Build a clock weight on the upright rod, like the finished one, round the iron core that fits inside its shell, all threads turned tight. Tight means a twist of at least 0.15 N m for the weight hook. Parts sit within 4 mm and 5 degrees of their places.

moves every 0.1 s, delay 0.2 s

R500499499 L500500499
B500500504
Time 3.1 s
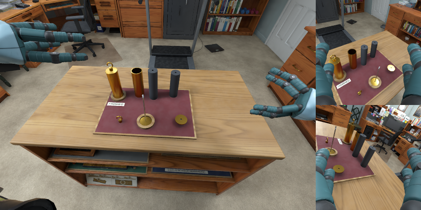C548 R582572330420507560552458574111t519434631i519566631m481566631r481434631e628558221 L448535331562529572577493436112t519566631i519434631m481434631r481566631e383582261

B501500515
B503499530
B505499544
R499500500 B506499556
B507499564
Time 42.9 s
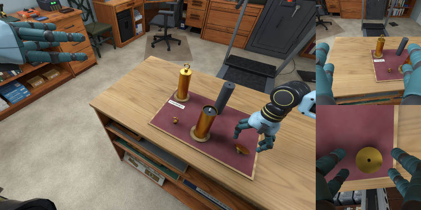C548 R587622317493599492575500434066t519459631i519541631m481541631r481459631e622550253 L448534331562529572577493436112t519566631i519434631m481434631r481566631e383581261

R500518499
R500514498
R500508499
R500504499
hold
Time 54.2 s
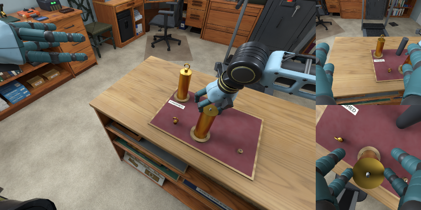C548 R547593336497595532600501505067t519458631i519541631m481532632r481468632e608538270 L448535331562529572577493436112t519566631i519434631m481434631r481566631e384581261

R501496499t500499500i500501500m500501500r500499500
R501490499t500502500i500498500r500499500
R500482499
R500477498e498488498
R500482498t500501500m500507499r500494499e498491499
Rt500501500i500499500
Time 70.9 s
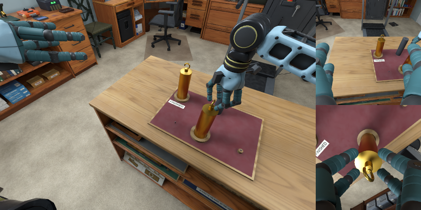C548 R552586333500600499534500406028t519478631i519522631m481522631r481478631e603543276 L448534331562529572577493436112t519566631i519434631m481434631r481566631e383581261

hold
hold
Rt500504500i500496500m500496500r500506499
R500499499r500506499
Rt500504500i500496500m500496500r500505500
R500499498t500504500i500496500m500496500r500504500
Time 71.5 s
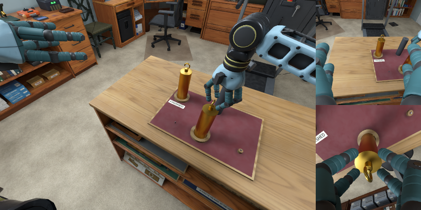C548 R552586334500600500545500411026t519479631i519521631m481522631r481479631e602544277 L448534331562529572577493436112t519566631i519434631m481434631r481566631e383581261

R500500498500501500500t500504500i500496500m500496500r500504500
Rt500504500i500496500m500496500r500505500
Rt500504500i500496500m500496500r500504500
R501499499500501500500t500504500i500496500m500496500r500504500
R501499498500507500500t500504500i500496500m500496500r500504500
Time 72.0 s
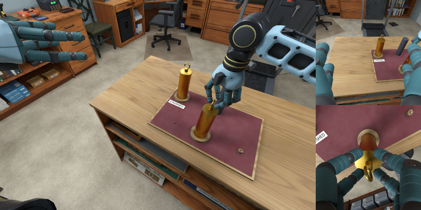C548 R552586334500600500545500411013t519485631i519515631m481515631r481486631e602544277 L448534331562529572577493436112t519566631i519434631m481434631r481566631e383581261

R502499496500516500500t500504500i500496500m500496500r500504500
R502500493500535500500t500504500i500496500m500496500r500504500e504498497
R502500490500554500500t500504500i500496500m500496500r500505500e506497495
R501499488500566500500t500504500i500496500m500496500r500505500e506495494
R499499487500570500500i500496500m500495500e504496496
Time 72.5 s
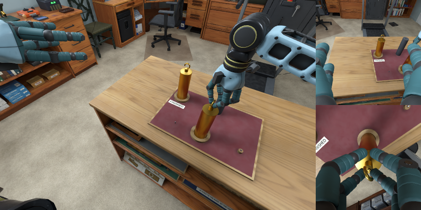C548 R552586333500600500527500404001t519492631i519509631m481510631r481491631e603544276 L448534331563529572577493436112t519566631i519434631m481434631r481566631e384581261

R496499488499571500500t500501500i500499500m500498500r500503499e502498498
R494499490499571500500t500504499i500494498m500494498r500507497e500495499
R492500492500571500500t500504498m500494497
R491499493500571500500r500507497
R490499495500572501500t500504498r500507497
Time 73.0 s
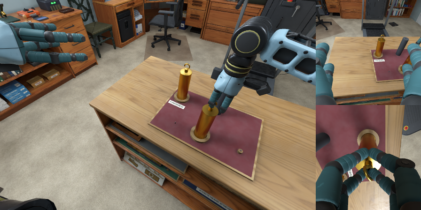C548 R551586328500600500430500429000t519494631i519507631m481508632r481493632e604542274 L448535331562529572577493436112t519566631i519434631m481434631r481566631e384582261

R489499498500572501500e494495504
R489499501500571500500e492493505
R490499503500571500500t500503499e491493506
R492500505500571500500i500495498e491495506
R493499507500571501500e491495506
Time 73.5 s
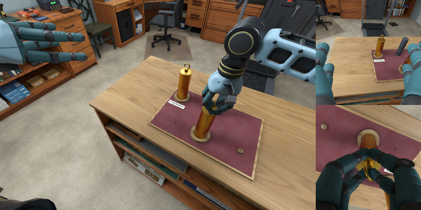C548 R546586327500600500404500529000t519495631i519507631m481507631r481494631e602540276 L448534331562529572577493436112t519566631i519434631m481434631r481566631e383581261

R495499509500571500500e491494505
R497499510500571500500e491495505
R500499510501572500500e493494503
R502499510501572500500e495495502
R505499509501571500500t500503498e496494501
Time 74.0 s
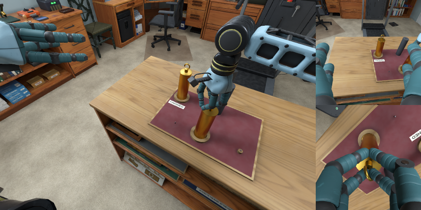C548 R543586331500600499482501598000t519494631i519507631m481507631r481494631e598538278 L448535331562529572577493436112t519566631i519434631m481434631r481566631e384582261

R507500508500571500500i500496497
R509499506500571500500
R510499505500571500500t500502499i500496498r500506497
R512499503500571500500e502494497
R513499500500571500500e504492495
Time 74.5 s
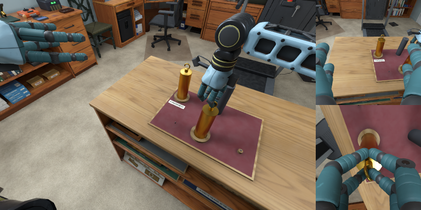C548 R545586335500600499579501561000t519495630i519507631m481507631r481494631e597535279 L448535331562529572577493436112t519566631i519434631m481434631r481566631e384581261

R512499497500571499500e505492494
R511499496500567499500e505494494
R508499496500547500500m500496498
R505499497500524500500
R502499498i500496498
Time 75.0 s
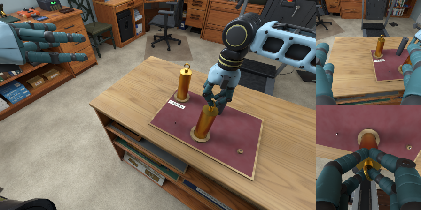C548 R549586336500600500591500459000t519494631i519507631m481507631r481494631e599533277 L448535331563529572577493436112t519566631i519434631m481434631r481566631e384582261

hold
hold
R500499499500490500500i500497498
R499499500500479500500t500497500i500502500m500500499r500500499
R497499501500466500500t500488501i500510501m500509500r500491500
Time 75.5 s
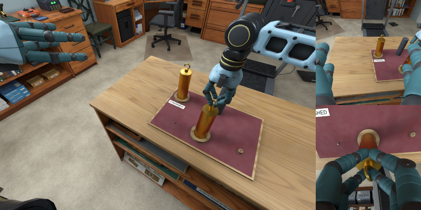C548 R550586335500600500580500440000t519494631i519507630m481507631r481494631e599532276 L448535331563529572577493436112t519566631i519434631m481434631r481566631e384581261

R494499501500456500500t500483501i500516501m500515501r500484500
R492500500500445500500t500486500m500514501r500485500e495504505
R490501499501438500500i500508500r500491500e495502504
R490500496500433501500t500498500m500504500
R491500494500431501500
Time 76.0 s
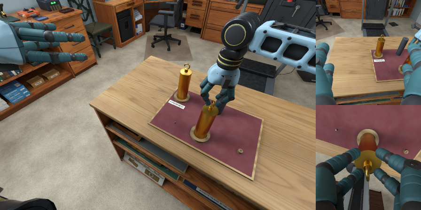C548 R548586336500600500599500489025t519479631i519520631m481519631r481482631e598534278 L448535331562529572577493436112t519566631i519434631m481434631r481566631e384581261

R492499492500431500500
R493500491500431500500t500501500e500504501
R495500490500431500500i500499500m500499500e501502500
R497500489500431500500
R500499488500431501500
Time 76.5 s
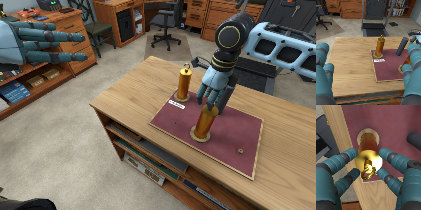C548 R544586334500600500559500580030t519477631i519523631m481523631r481478631e597536279 L448535331562529572577493436112t519566631i519434631m481434631r481566631e384581261

R502499488500431500500
R504499488500431500500e507504496
R506500489500431500500
R508500491499431500500
R510500492499431500500
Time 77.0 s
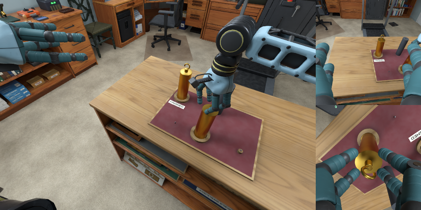C548 R543586329500600501458499591028t519477631i519522631m481522631r481478631e600538278 L448535331563529572577493436112t519566631i519434631m481434631r481566631e384581261

R511500495500431500500e508506495
R511500496500431500500e507503495
R511499499500431500500e505502496
R511499501500431499500e503504498
R511499504500431500500e502505499
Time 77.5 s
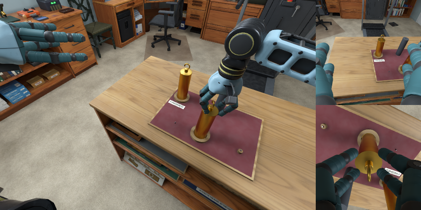C548 R547587327499600500400499508028t519477631i519522631m481522631r481478631e604541275 L448535331563529572577493436112t519566631i519434631m481434631r481566631e384582261

R510500505501431500500e501504500
R508500507500431500500e499505502
R506500508501431500500e497502503
R503499509501431500500
R501499509501431500500
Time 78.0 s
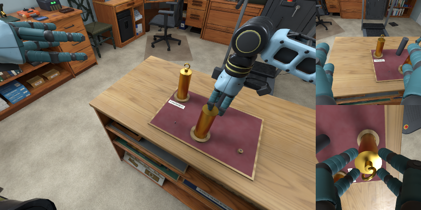C548 R552586329500600500444500417028t519477631i519522631m481522631r481478631e605543274 L448534331563529572577493436112t519566631i519434631m481434631r481566631e383581261

R499499509501431500500
R497500509500435500500
R498500506501455500500e494500505
R499499502501477500500
hold
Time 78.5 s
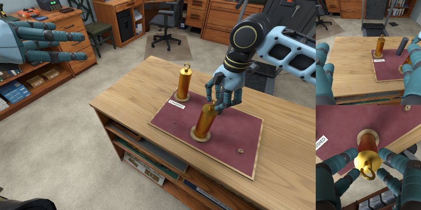C548 R552586333500600499545500410028t519477631i519522631m481522631r481478631e602544277 L448534331562529572577493436112t519566631i519434631m481434631r481566631e383581261

hold
hold
R500500499t500506500i500495500m500494500r500506500
R500501500
Rt500506500i500495500m500494500r500506500
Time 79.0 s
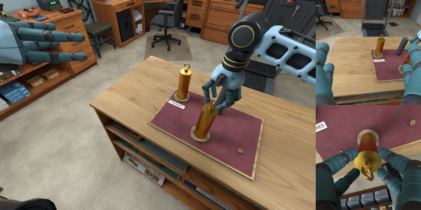C548 R551586334500600500562500421028t519477631i519522631m481522631r481478631e601544277 L448534331562529572577493436112t519566631i519434631m481434631r481566631e383581261

R501500499t500506500i500495500m500494500r500506500
Rt500506500i500495500m500494500r500506500
Rt500506500i500495500m500494500r500506500
Rt500506500i500495500m500494500r500501500
R501499499500501499500t500506500i500495500m500494499r500500499
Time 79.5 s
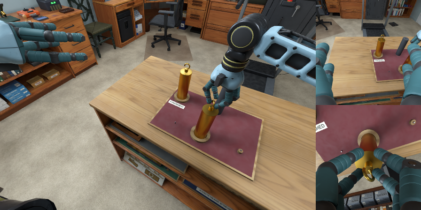C548 R551586335500600500562500421011t519487631i519515631m481513631r481486632e601544277 L448534331562529572577493436112t519566631i519434631m481434631r481566631e384581261

Rt500505500i500495500m500493499
R501500498500502500500i500495500
R501500497500507500500i500495500
R502499496500516500500t500508496i500488494m500488494r500514495
R502499494500534500500t500513493i500483490m500483490r500520491
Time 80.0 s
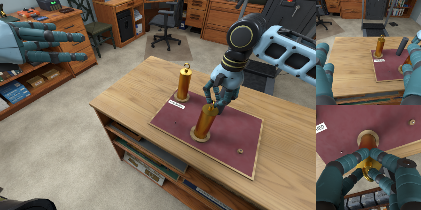C548 R551586335501600500561500420000t519495632i519509632m481507632r481485631e601544278 L448534331562529572577493436112t519566631i519434631m481434631r481566631e383581261

R503499491500552500500t500506497i500493496m500494497r500508497
R502499489501563500500t500503499i500497498m500498499r500501500e507498494
R500499488501567500500t500502499i500497498m500498499e506494494
R498499489500568501500t500502499i500497498
R496499489500569501500
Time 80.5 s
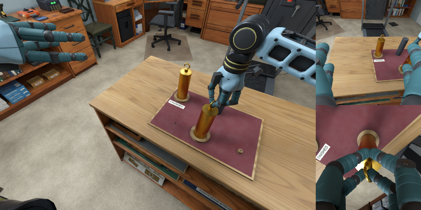C548 R552586332501600500509500400000t519496631i519508631m481504630r481491630e603544276 L448534331563529572577493436112t519566631i519434631m481434631r481566631e383581261

R494499491500569501500
R492499492500568500500e499495500
R491499494500568500500e497495502
R490499496500568500500e495493503
R490499498500569501500e494495504
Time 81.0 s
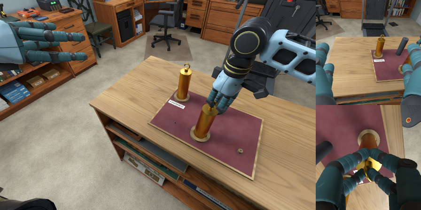C548 R550586328500600501418501442000t519496631i519509631m481505631r481491630e604542275 L448534331563529572577493436112t519566631i519434631m481434631r481566631e383581261

R490499500500569501500e493496505
R491499503500569501500t500501499e492494505
R492499505500568500500
R493499506500568500500
R495499508500568500500
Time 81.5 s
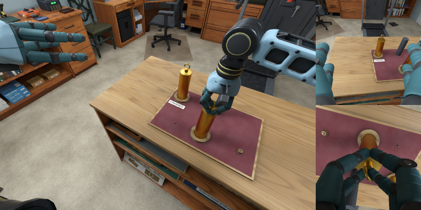C548 R546587327500600500409500542000t519496631i519509630m481505631r481491630e602540276 L448535331562529572577493436112t519566631i519434631m481434631r481566631e384581261

R497500509501569500500t500502499e493496504
R499500510501569500500e493493503
R502499509501569500500e494492502
R504499509501568500500
R506499508501568500500
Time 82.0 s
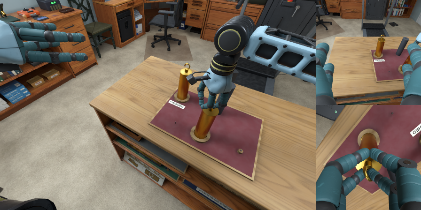C548 R543587331500600500492500600000t519495630i519508630m481505631r481490630e598538279 L449535331562529572577493436112t519566631i519434631m481434631r481566631e384581261

R508499507501568500500r500502499
R509499506501568500500e499495499
R510499504500568500500e500493498
R511499502500568500500e502492496
R512499499500568500500
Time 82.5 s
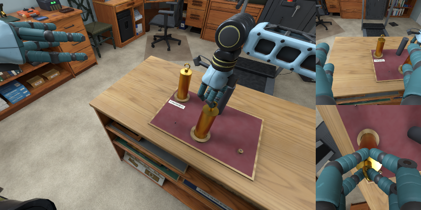C548 R545586335500600500582500557000t519495630i519508630m481505630r481490630e597536279 L449534331562529572577493436112t519566631i519434631m481434631r481566631e384581261

R512499497501568500500
R510499496501565500500
R507499496500545500500
R504499497500523500500
hold
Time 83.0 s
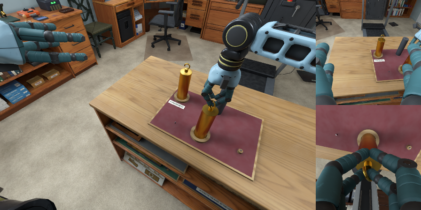C548 R550587336500600500591500458000t519495630i519508630m481505630r481490630e599533277 L448535331563529572577493436112t519566631i519434631m481434631r481566631e384581261

hold
hold
R499499499500490500500
R497499500499479500500t500497500i500501500m500502500r500499500e495499503
R495499501499466500500t500488501i500509501m500511501r500493501
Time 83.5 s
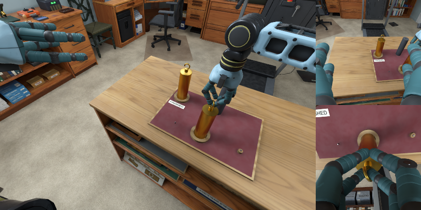C548 R550587335500600500580500441000t519495630i519508630m481505630r481490630e600533276 L448535331563529572577493436112t519566631i519434631m481434631r481566631e384581261

R493499501500456500500t500483501i500514501m500516501r500489501
R492500500500446500500m500514500r500490500
R491500499500438500500m500509500r500493500e495505505
R491500497500433500500e496504504
R491500495500431501500i500501500e497503503
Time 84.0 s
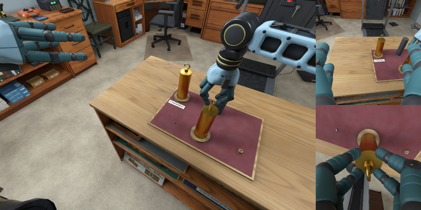C548 R548586336500600500599500489023t519480631i519519631m481518631r481481631e598534278 L448534331562529572577493436112t519566631i519434631m481434631r481566631e384581261

R492500492500431501500
R493499491500431501500
R495499489500431500500
R497500488500431500500e503503499
R500500488500431500500
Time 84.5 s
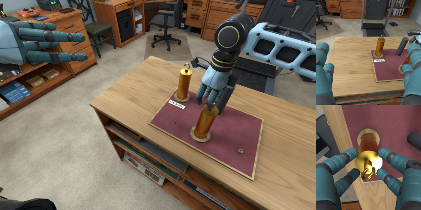C548 R544586334500600500559500581028t519478631i519522631m481522631r481478631e597536279 L448534331563529572577493436112t519566631i519434631m481434631r481566631e384581261

R502500488500432500500
R504499488499431500500
R506500489499431500500e508504495
R508499491499431500500
R510500492500431500500
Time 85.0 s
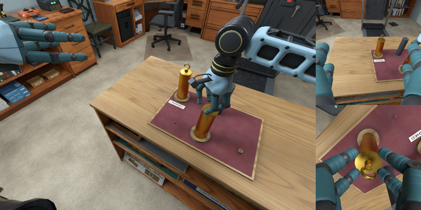C548 R543587330501600500459500591028t519477631i519522631m481522631r481478631e600539278 L448535331563529572577493436112t519566631i519434631m481434631r481566631e384581261

R511499494500431500500
R511500497500431500500e506504496
R511500499499432500500
R511499501499432500500
R510499503500431500500
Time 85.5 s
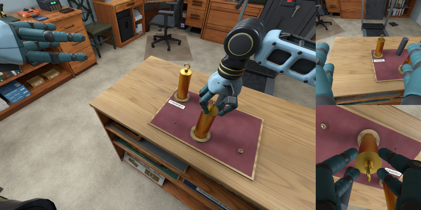C548 R547587327500600500400500508028t519477631i519522631m481522631r481478631e603541275 L448535331563529572577493436112t519566631i519434631m481434631r481566631e384581261

R510500505500431500500e501504500
R508500507500431500500e499501501
R506500509500431500500
R503499509501431500500
R501499510501431500500
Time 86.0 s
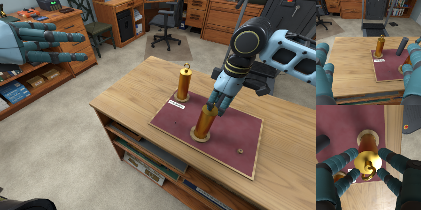C548 R551587329500600499444499417028t519477631i519522631m481522631r481478631e604543275 L448535331562529572577493436112t519566631i519434631m481434631r481566631e384581261

R499500509501431500500e493502506
R498500509500435500500e492499506
R498499505500454500500e494500505
R499499502e497499502
R500500499501493500500e500501500
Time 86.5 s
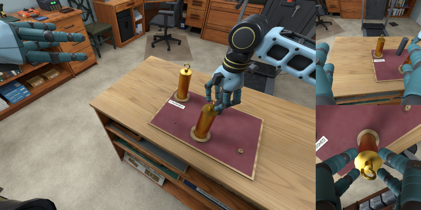C548 R552587334500600499544499410028t519477631i519522631m481522631r481478631e602544277 L448534331562529572577493436112t519566631i519434631m481434631r481566631e383581261

R501500499
hold
Rt500506500i500494500m500494500r500505500
hold
Rt500506500i500494500m500494500r500505500
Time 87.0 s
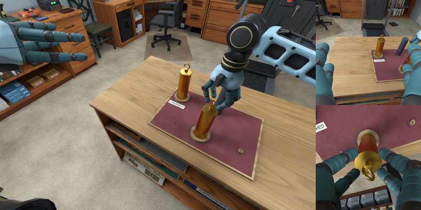C548 R551587335500600500561500421028t519477631i519522631m481522631r481478631e601544278 L448534331562529572577493436112t519566631i519434631m481434631r481566631e384581261

Rt500506500i500494500m500494500r500505500
Rt500506500i500494500m500494500r500505500
R502499499500501501500t500506500i500494500m500494500r500505500
Rt500506500i500494500m500497500r500501500
Rt500506500i500494500m500500499r500500499
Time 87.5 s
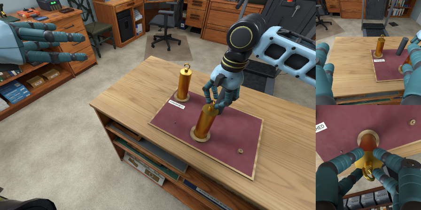C548 R551587335500600500561500421010t519487632i519514631m481514631r481485631e601544278 L448535331562529572577493436112t519566631i519434631m481434631r481566631e384581261

R501500498t500505499i500494499r500500499
Rt500504498i500494497m500492497r500509497
R501500498500501500500t500513492i500480488m500476489r500524489
R501499498500507500500t500508496i500487493m500484494r500516494
R502499496500516500500t500502499i500497498m500499500r500502499
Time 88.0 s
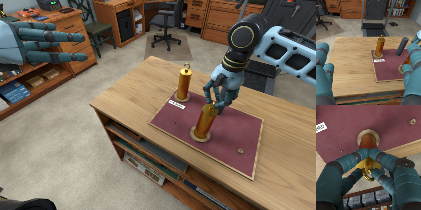C548 R551587334500600500561500420000t519494631i519507631m481511631r481485631e601544277 L448535331563529572577493436112t519566631i519434631m481434631r481566631e384581261

R503498494500534500500t500501499m500503501r500497501
R503498491500552500500t500501499i500497498r500497501
R502498489500563500500e506495494
R501499488500567500500i500497499
R499499488500568500500r500501500
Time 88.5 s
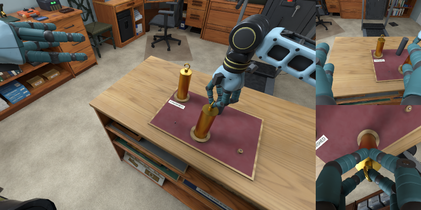C548 R552587333500600500529500404000t519494630i519507630m481506629r481491629e603544276 L448534331563529572577493436112t519566631i519434631m481434631r481566631e384581261

R496499489500568500500
R494499490500569501500e501496499
R493499492499569501500m500498500e499494500
R491499493499569501500
R490499495499568500500
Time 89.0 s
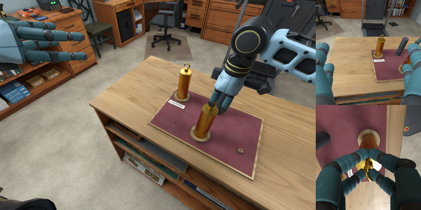C548 R551586328500600501432501427000t519494630i519507630m481507630r481491630e605543274 L448534331563529572577493436112t519566631i519434631m481434631r481566631e383581261

R490499498500568500500m500497499
R490499501500568500500e493495505
R491500503500568500500e492493505
R492499504500568501500e492493505
R493500506500569501500e492495505
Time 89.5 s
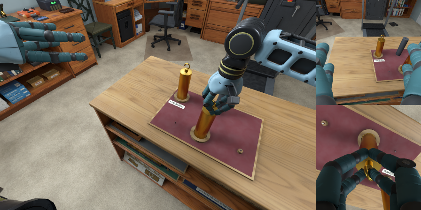C548 R547586327500600500403500522000t519494630i519507630m481507630r481491630e603541276 L448534331562529572577493436112t519566631i519434631m481434631r481566631e384581261

R495499508500569501500e492496505
R497500509500568500500e491495505
R499499510500568500500e492494504
R502499510501568500500
R504499510501569500500
